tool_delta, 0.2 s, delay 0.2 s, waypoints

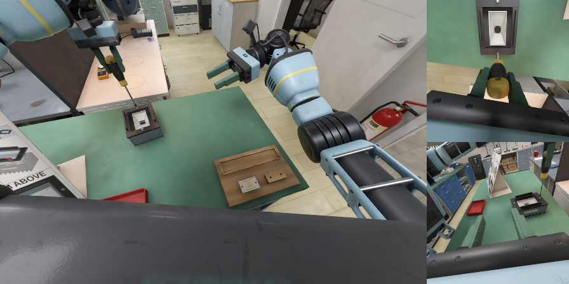R 4 243 404, -88 26 -40, -41 0 91, 50. L -336 253 488, 0 100 -1, -97 -1 -23, 33. Base. Head 4 55. Camera 489, 0 82 58, 100 0 0

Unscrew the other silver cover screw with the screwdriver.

R500500500500500500500 L501502504500500416467 B500500500 E500499
